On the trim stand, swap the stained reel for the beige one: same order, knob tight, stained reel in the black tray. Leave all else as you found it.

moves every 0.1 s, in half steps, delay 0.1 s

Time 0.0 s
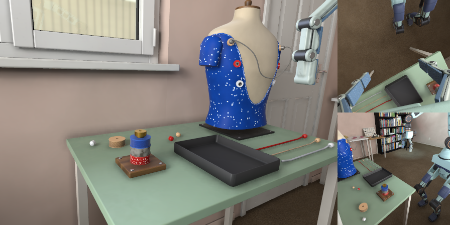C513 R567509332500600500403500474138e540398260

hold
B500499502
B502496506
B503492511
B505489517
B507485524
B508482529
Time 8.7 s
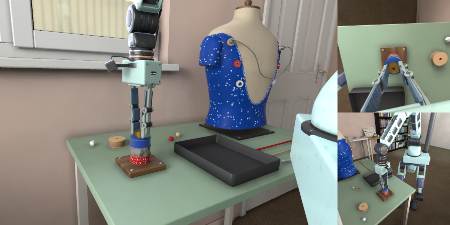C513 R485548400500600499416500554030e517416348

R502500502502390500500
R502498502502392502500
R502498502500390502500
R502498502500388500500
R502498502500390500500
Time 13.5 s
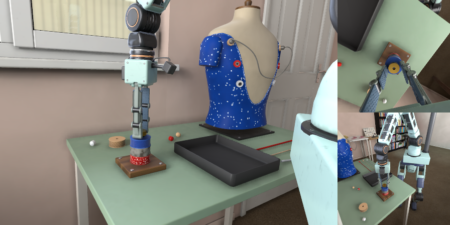C513 R486547400500600499459499409041e528414357

R498500500500608498500
R500502500500608500500
R500502500500610500500
R500500500500610500500
R500500500500610500500
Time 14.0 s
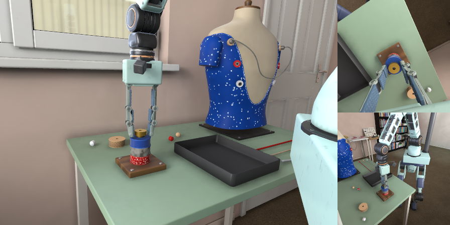C513 R485547401500600500400500490041e521415350

R500500500500610498500e479504483
R500500500498610498500
R500500500500608500500
R500500500500610500500
R498500498500610500500
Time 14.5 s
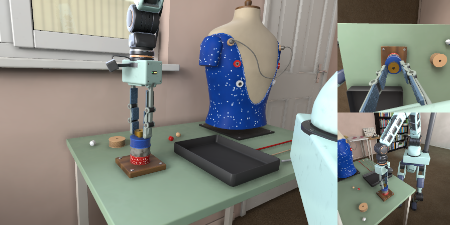C513 R485547401500600500442500581041e514416345

R500500500500610500500
R500502500500608500500
R500500500500608500500
R500500500500610498500
R500500500500606498500
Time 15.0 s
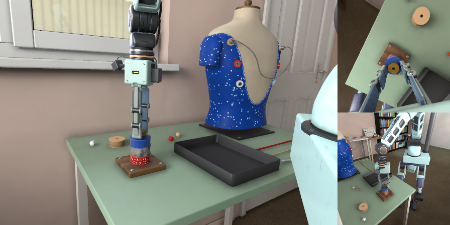C513 R485547401500600500541500591041e506419338

R498500500500572500500
hold
R502502500500504500500
hold
R500500500
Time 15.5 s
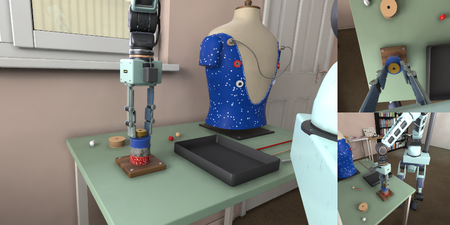C513 R485547400500600500576500566041e503421336

hold
R500500500500500500460
R500500500
hold
hold
hold
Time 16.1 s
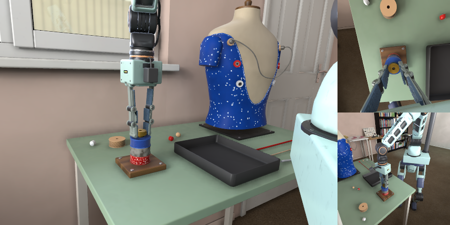C513 R485547401500600500576500566030e503421336

hold
R500500500500482500500
R500500500500440500500
R500500500500404500500
R500500500500392500500
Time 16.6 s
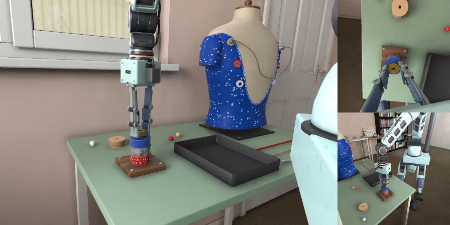C513 R485547401500600500543500590030e506419338

R500500500500390500500
R500500500500390502500
R500500500500390502500
R500500500500392500500
R500500500500390500500
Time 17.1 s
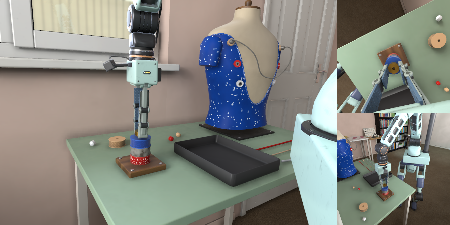C513 R485547400500600500443500582030e514416345

R500500500500390502500
R500500500500392502500
R500500500500392500500
R500498500500390500500
R500498500500388500500
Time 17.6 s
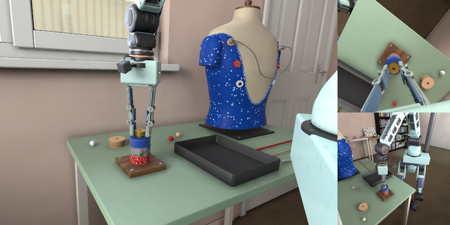C513 R485547400500600500400500492030e521415351

R500498500500390500500
R500498500500392500500
R500498500500392500500
R500498500500392500500
R500498500500390500500
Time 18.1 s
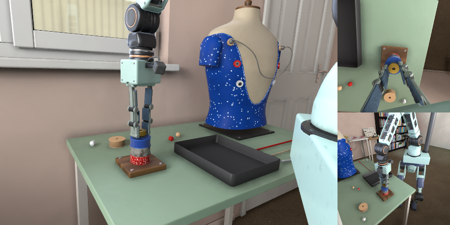C513 R485547400500600500457500410030e528414357

R500498500500390500500
R500498500500390500500
R500498500500392500500
R500498500498390502500e534508531
R500498500498390502500
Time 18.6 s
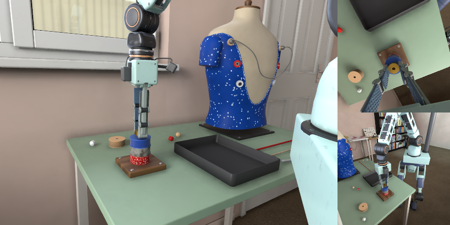C513 R485547401500600500557500418030e536416364

R500498500500390500500
R500498500500392500500
R500498500500392502500
R500498500500390502500
R500498500500390502500
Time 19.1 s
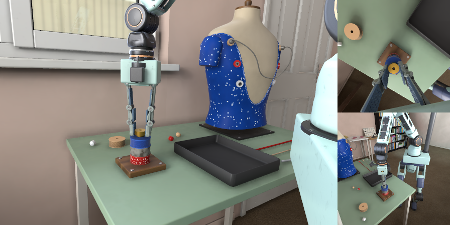C513 R485547401500600500600500508030e543419370

R502498500500390500500
R502498500500408500500
R502498500500450502500
hold
hold
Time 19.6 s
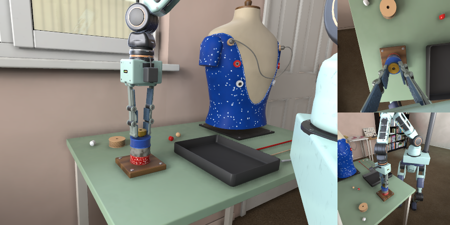C513 R485547401500600500575500566030e548421375

R502498500498502500511
hold
R500498500500500500500
hold
R500500498500504498500
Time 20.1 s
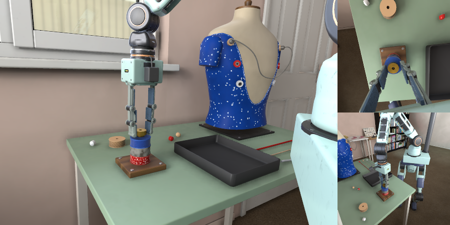C513 R485547401500600500575500566041e548421375

R500500500500538498500
R500500500500580500500
R500500500500604500500
R500500500500610500500
R498500500500610500500
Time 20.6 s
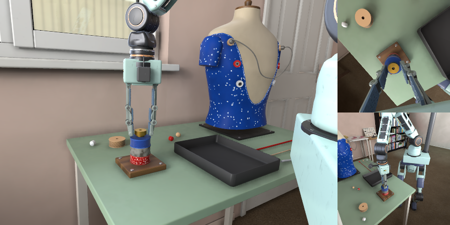C513 R485547401500600500600500499041e542418370

R500500500500610498500e478490480
R500500500500610498500
R500500500500608500500
R500500500500610500500
R500500500498610500500
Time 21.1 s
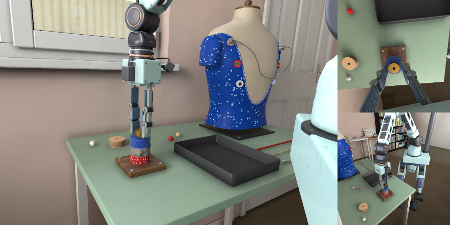C513 R485547400500600500549500413041e535416363

R498500500500608500500
R500500500500610498500
R500500498500610498500
R500500500500610500500
R500500500500610500500
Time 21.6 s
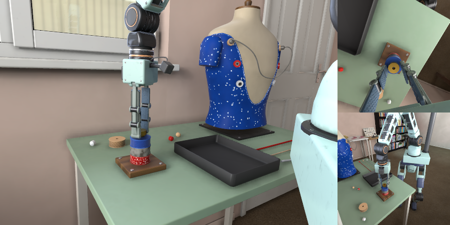C513 R485547401500600500450500414041e528414357

R500500500500610500500
R500500500500610500500
R500500500500610500500
R500500500500608500500
R500500500498610500500
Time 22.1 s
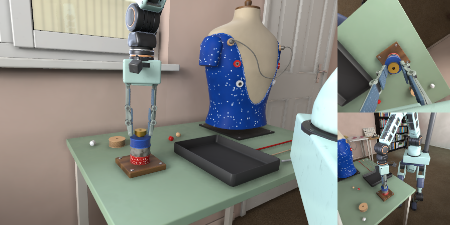C513 R485547401500600500400500500041e521414350

R500500500498610500500
R500500500500610498500
R500502498500610498500
R500500500500610500500
R500500500500610500500
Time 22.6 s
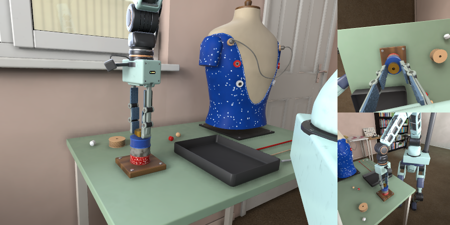C513 R485547401500600500451500587041e513416344

R500500500500608500500
R500502500500610500500
R500500500500610500500
R500500498500610498500e474514480
R500500500500608498500
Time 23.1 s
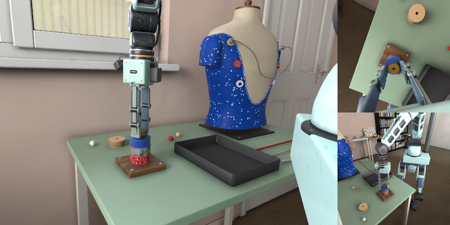C513 R485547400500600500551500586041e506419338

R500500500500572500500
hold
R500500500500504500500
hold
R500500500500500500460
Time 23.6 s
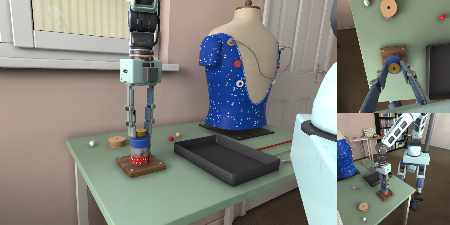C513 R485547400500600500576500565041e504421336

hold
hold
hold
hold
hold
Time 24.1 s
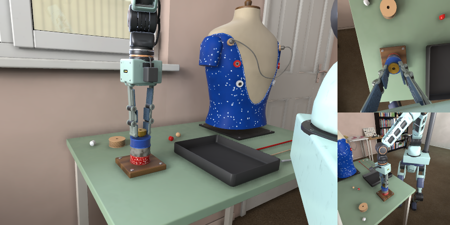C513 R485547401500600500576500565030e504421336

R498500500500496500500
R498500500500462500500
R500500500500418500500
R500500500500394500500
R500500500500390500500
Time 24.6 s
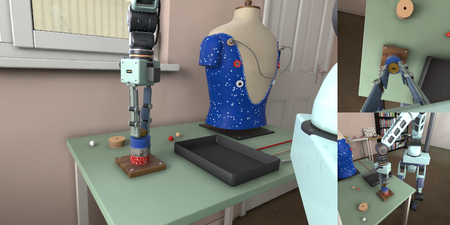C513 R485547401501600500533500594030e507419339

R500500500500392502500
R500500500500390502500
R500500500500388500500
R500500500500390500500
R500500500500392502500
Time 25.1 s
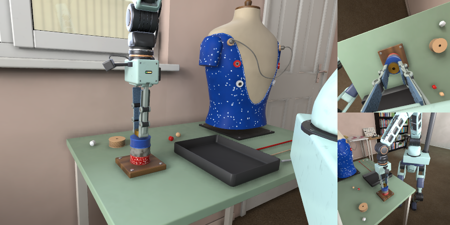C513 R485547400501600500435500576030e515416345

R500500500500390502500
R500500500500388500500
R500500500500390500500
R500500500500390500500
R498500500500390500500
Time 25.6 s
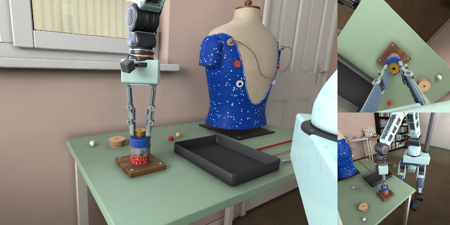C513 R485547400500600500402500482030e522414351

R498500500500390500500
R498500500500390500500
R498500500498392500500
R498500500498390500500
R498500500500390502500
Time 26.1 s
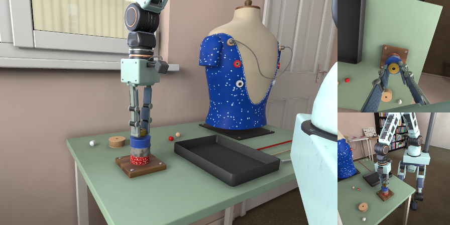C513 R485547400501600500467500406029e529415358

R500500500500390502500
R500500500500390502500
R500500500500392500500
R500500500500390500500
R500498500500390500500
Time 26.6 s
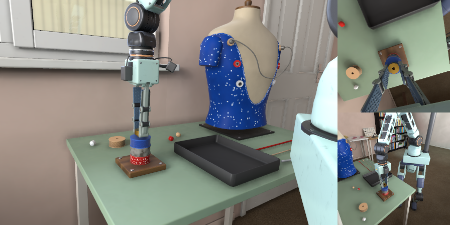C513 R485547401500600500565500424029e536416364

R500498500500390500500e534512531
R500498500500388502500
R500498500498390502500
R500498500500390500500
R500498500500390500500
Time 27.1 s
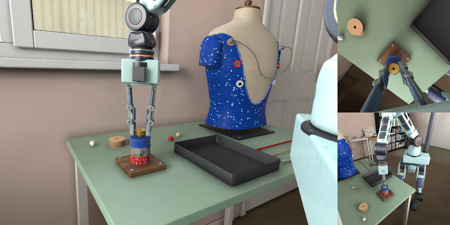C513 R485547401500600500598500518029e544419371

R500498500500392502500
R500496500500416502500
R500494500500446500500
R500494500500472500500
hold
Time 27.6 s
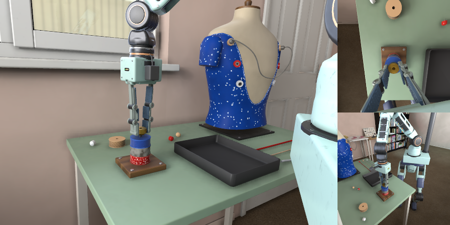C513 R485546401500600500566500575029e550422376

hold
hold
R500488498
R501474504
R505466526500508498500
